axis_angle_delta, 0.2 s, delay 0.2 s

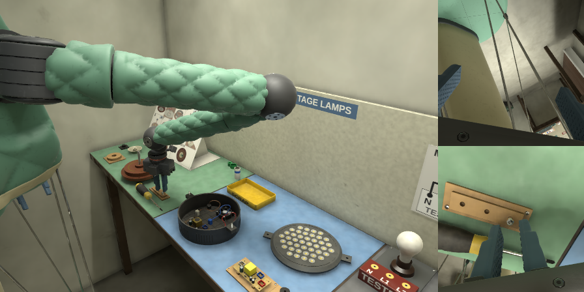R 486 -169 45, 0 0 -100, 17 -99 0, 20. L 244 277 -7, -16 -65 -74, 51 -70 50, 110. Base. Camera -295 -895 679, 79 46 -41, 50 -87 -2

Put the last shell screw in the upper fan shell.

right position: 0.0 0.0 -1.6; rotation: 0.95 0.31 0.03 0.1
left position: 0.0 0.0 0.0
base: 0.0 0.0 0.0
